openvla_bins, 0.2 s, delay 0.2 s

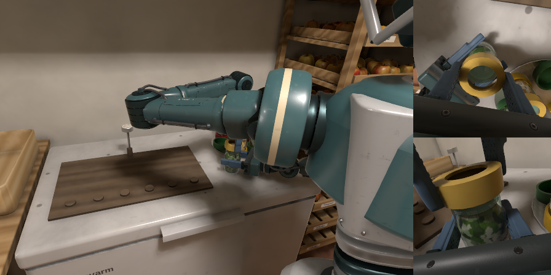R 73 69 883, -92 -12 36, 38 -40 83, 56. L 92 20 849, -4 89 46, -24 -45 86, 61. Base. Camera 506, 5 -89 -45

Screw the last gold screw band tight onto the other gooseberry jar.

128 128 128 128 128 128 113 127 131 130 128 128 128 119 128 128 128
